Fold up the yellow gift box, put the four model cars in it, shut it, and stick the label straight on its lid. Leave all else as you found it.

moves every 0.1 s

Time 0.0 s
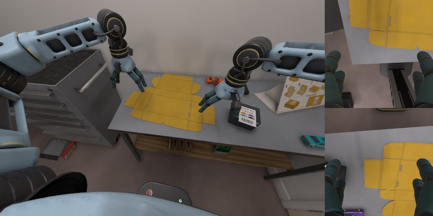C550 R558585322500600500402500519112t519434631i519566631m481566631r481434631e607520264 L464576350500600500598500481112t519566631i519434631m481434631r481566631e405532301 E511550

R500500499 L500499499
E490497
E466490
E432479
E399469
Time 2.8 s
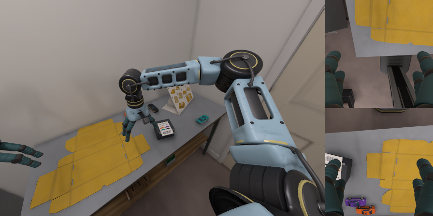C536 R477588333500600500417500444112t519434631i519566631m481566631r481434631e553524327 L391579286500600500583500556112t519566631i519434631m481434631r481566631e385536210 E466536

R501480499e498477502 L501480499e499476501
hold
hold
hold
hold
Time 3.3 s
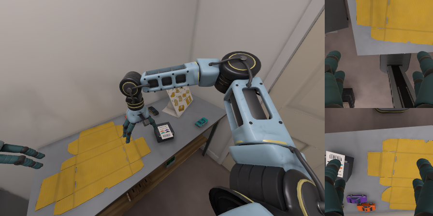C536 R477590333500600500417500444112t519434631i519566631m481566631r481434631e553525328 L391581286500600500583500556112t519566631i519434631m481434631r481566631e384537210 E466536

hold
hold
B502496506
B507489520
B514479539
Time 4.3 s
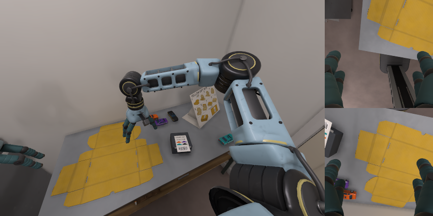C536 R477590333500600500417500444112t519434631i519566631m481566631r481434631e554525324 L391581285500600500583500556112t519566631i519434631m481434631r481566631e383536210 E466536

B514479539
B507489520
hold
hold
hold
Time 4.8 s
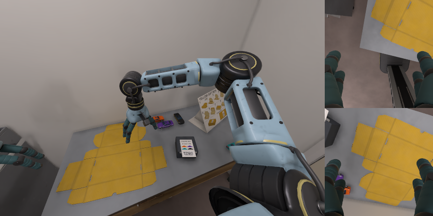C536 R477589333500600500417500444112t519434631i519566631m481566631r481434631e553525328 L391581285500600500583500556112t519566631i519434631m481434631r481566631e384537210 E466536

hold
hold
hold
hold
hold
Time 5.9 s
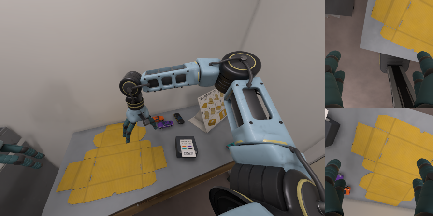C536 R477590333500600500417500444112t519434631i519566631m481566631r481434631e553525327 L391581286500600500583500556112t519566631i519434631m481434631r481566631e384537210 E466536

R493510486490501503500
R488516479485502504500
R483520472479503506500
R478523464474505508500
R474523458468508510500
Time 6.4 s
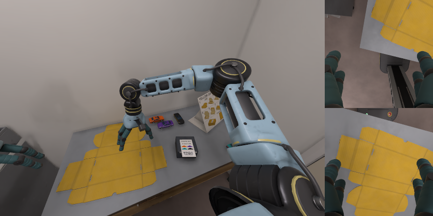C536 R471596324494597479416483448112t519434631i519566631m481566631r481434631e551530330 L391581286500600500583500556112t519566631i519434631m481434631r481566631e384537210 E466536

R470523454463512511500e493544513
R466520453459515512500e495551512
R463517456455520512500e497557510
R460514462451525512500e498562507
R458512471448531511500e503567502
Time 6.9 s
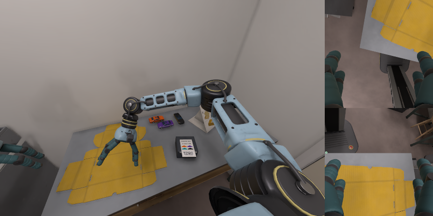C536 R457603305471570434414451486112t519434631i519566631m481566631r481434631e548549335 L391581286500600500583500556112t519566631i519434631m481434631r481566631e385536210 E466536

R455505483445537513500
R450484499446544520500e517566492
R450458518452551526500e527555489
R459441537463557526500e534540488
R476443549473558517500e539529487
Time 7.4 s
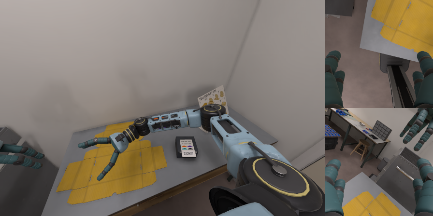C536 R436593305421505439446449567112t519434631i519566631m481566631r481434631e554572332 L391581285500600500583500556112t519566631i519434631m481434631r481566631e385536209 E466536

R494463551483555503500e539523486
R505490541494546489500e533521486
R509512528508535478500e520525486
R506523522524525473500e504533485
R506527523535518469500e491539484
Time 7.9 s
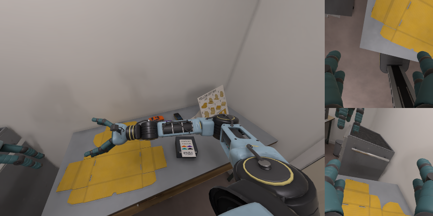C536 R433587323401512497491453588112t519434631i519566631m481566631r481434631e565581328 L391581286500600500583500556112t519566631i519434631m481434631r481566631e384537210 E466536

R510528527540512467500e484542482
R519528531539508465500e481542480
R529529533534505463500e482541477
R539531530527502462500e483538475
R547533526520499461500e485535474
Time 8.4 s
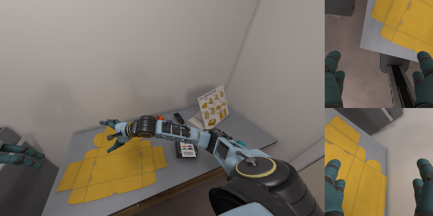C536 R441600335417551523469424557112t519434631i519566631m481566631r481434631e559597320 L391581286500600500583500556112t519566631i519434631m481434631r481566631e384537210 E466536

R553534521514497462500e487532474
R555533515509495464500e488528475
R554531509504494468500e490525476
R551528503500493471500e491520478
R546525499498493476500e493516481
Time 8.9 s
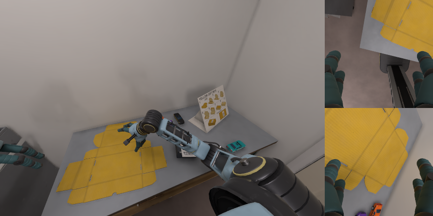C536 R462614341446580526433441545112t519434631i519566631m481566631r481434631e556608310 L391581286500600500583500556112t519566631i519434631m481434631r481566631e384537210 E466536

R539520497497493480500e494513485
R530515497497495485500e495509489
R521509497498496490500e495506493
R512504498499498494500
hold
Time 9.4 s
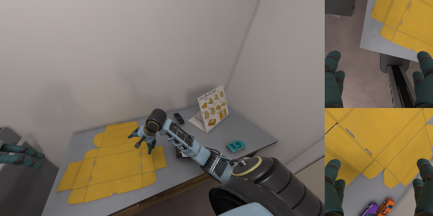C536 R474620340461590519420456541112t519434631i519566631m481566631r481434631e555612305 L391581286500600500583500556112t519566631i519434631m481434631r481566631e384536210 E466536

hold
hold
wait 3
R502499499
hold
hold
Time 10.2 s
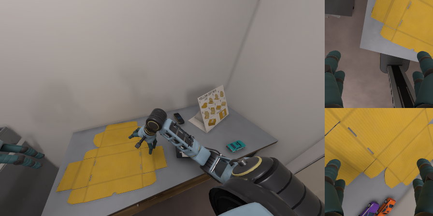C536 R475620340462591519419458541112t519434631i519566631m481566631r481434631e555612305 L391581286500600500583500556112t519566631i519434631m481434631r481566631e384536210 E466536

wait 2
L503501500500499499500
L510505503501497495500
L522511509503494489500
L537517515504490481500
L553522521505484471500
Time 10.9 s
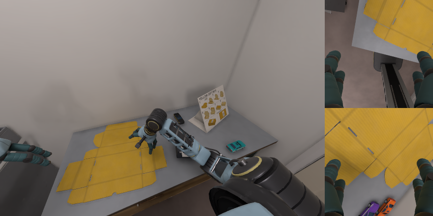C536 R475620340462591519419458541112t519434631i519566631m481566631r481434631e555612305 L397583288510599503579491561112t519566631i519434631m481434631r481566631e384538211 E466536

L568523526503476461500
L580519531500468451500
L588510535493459442500
L588499541485451433500
L579488547473443424500
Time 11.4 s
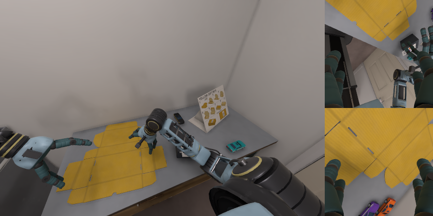C536 R475620340462591519419458541112t519434631i519566631m481566631r481434631e555612305 L429590301564574517526457587112t519566631i519434631m481434631r481566631e383550216 E466536

L560482554460438416500
L532485562446434408500
L503499568439434405500
L480518572443436412500
L469535569456440433500
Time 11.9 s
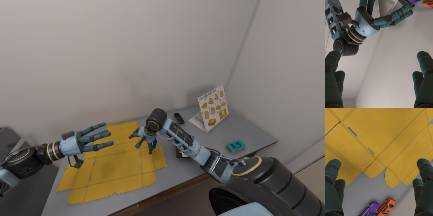C536 R475620340462591519419458541112t519434631i519566631m481566631r481434631e555612305 L442584327576504564442549565112t519566631i519434631m481434631r481566631e385571217 E466536

L469546562468444459500
L474555549472449482500e527549514
L482564533470456496500e530546516
L490573514463464504500e532543515
L496574496458474508500e534540514
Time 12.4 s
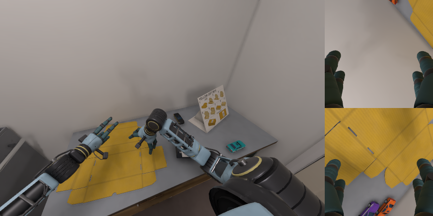C536 R475620340462591519419458541112t519434631i519566631m481566631r481434631e555612304 L431606348522521595443582495112t519566631i519434631m481434631r481566631e395590223 E466536

L495562484457483514500e533534514
L487541478459493521500e530526515
L477518475462503526500e526518517
L470501472465511526500e522512518
L470493468468518523500e519508517
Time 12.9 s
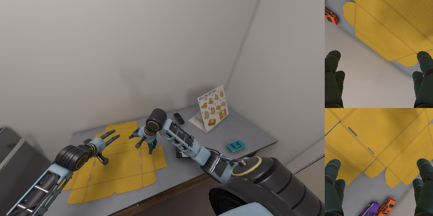C536 R475620340462591519419458541112t519434631i519566631m481566631r481434631e555612304 L424623340499570572427548452112t519566631i519434631m481434631r481566631e406600228 E466536

L474491465470522517500e517505515
L480491463473524512500e515503514
L486492463476525507500e513502513
L491493465480524504500e511502511
L494493470484521501500e510501510
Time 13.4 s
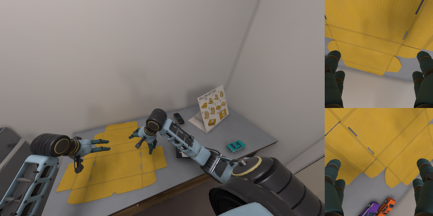C536 R475620340462591519419458541112t519434631i519566631m481566631r481434631e555612304 L416620326504590543407519468112t519566631i519434631m481434631r481566631e411602232 E466536

L496494476488517500500e508501508
L498496482491513499500e505500506
L500497488e503499505
L500498493497504500500
L500499497
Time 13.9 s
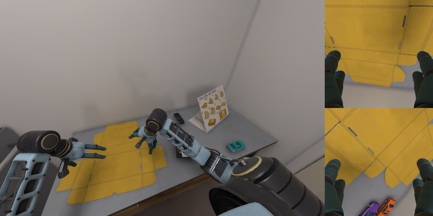C536 R475620340462591519419457541112t519434631i519566631m481566631r481434631e555612304 L415619319511594531403517482112t519566631i519434631m481434631r481566631e413603234 E466536

hold
hold
hold
hold
L500499498
hold
hold
hold
hold
hold
hold
hold
hold
L501499499
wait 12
E501501
E516512
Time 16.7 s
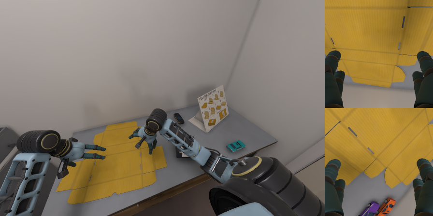C536 R475620340462591519419458541112t519434631i519566631m481566631r481434631e555612304 L415619319511595530403517482112t519566631i519434631m481434631r481566631e413602234 E466536

E542532
E570553
E583563
E572555
hold
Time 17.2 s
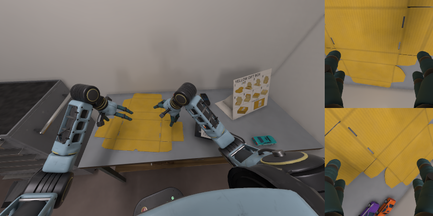C549 R509615346470591530435458563112t519434631i519566631m481566631r481434631e575607287 L446614343519595526402517512112t519566631i519434631m481434631r481566631e419598263 E484550

hold
hold
hold
hold
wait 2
R496507494501506500500t500510500i500491500m500491500r500510500 L508512503499500502500t500495500i500505500m500505500r500495500
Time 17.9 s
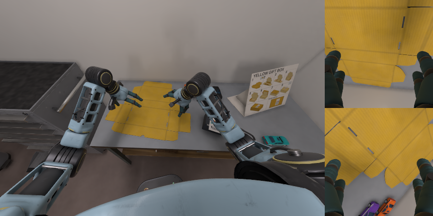C553 R518614345472591532440458568112t519434631i519566631m481566631r481434631e579606283 L455613348521595524403517519112t519566631i519434631m481434631r481566631e421597270 E488553

R492515490501512501500t500512500i500488500m500488500r500512500 L516525507499500504500
R488521486502516501500t500511500i500489500m500489500r500511500 L523536510498499506500t500495500i500505500m500505500r500495500
R487524484502518501500t500511500i500489500m500489500r500511500 L525539511498499507500t500495500i500505500m500505500r500496500
R487523484503519501500t500511499i500489500m500489500r500511500 L526540512498499508500t500495500i500505500m500505500r500496500
R487523483503519501500t500511494i500489496m500489496r500511496 L527540512498499508500t500498501i500504501m500504501r500496501
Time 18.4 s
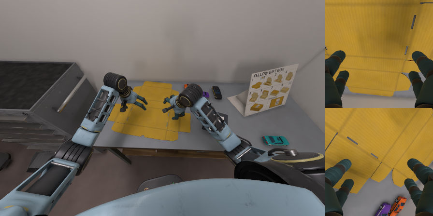C553 R514622341478590539455455578081t519452631i519550632m481550632r481451632e577610276 L462626352514597521402510518099t519557631i519442631m481442631r481559631e427597272 E488553

R487523484503519501500t500512487i500489491m500489491r500511490 L527540512499499508500t500491501i500515502m500515502r500484502
R487524484503519501500t500515483i500485484m500485484r500515484 L526540511499499507500t500497500i500504501m500504501r500496501
R486524484503518501500t500512487i500485484m500485484r500514484 L522542510499499506500t500492500i500512501m500512501r500489501
R486523483504518501500t500499500i500497499m500497499r500503499 L517542507499499505500t500504499i500494498m500494498r500506498
R486521483503516501500t500506498i500489496m500489496r500511496 L510535504
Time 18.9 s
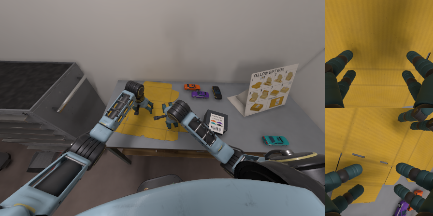C553 R509632335488587547478452585044t519470615i519531617m481531617r481469616e572614268 L472643356504598518401501517082t519551632i519452633m481452633r481549633e438595277 E488553

R487519483503514501500t500502499i500499499m500499499r500502499 L505525501
R486517482503512501500t500509494i500488493m500488493r500512493 L502517500
R485516479503511501500t500512493i500483490m500483490r500517490 L501513499
R484514477504510501500t500499499i500502497m500502497r500498497 L500512499
R483513477503508501500t500494501 L500515499
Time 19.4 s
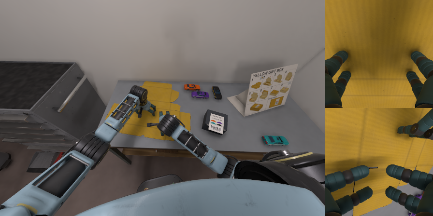C553 R503639329496585552494448585021t519480610i519517611m481517611r481483610e567617262 L473650358503598519401500516095t519557631i519445631m481445631r481555631e441594278 E488553

R483511477503506500500i500510501m500510501 L499515499i500498500
R483509477503504500500
R483507476503503500500 Li500497501
R483506476503502500500 Li500496501
R482506475503502500500 Lt500498501
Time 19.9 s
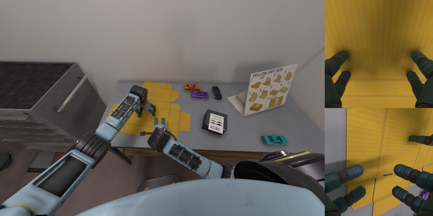C552 R497643319500583556499444583038t519473612i519527612m481527612r481473612e563618257 L473650359503598518401500516095t518557631i519446631m481445631r481556631e441594279 E488553

R483506477503502500500
R488505484 Li500496500
R493503492 Li500495500
hold
hold
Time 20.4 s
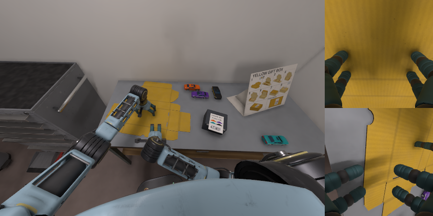C552 R492644313501581559501441581038t519473612i519527612m481527612r481473612e560619254 L473650359503598518401500516095t518556631i519445631m481445631r481556631e441594279 E488553

Li500495500
Lt501498501
Li500494500
hold
R500501503
R500502504 Lt500498501i500494499
hold
Li500493499
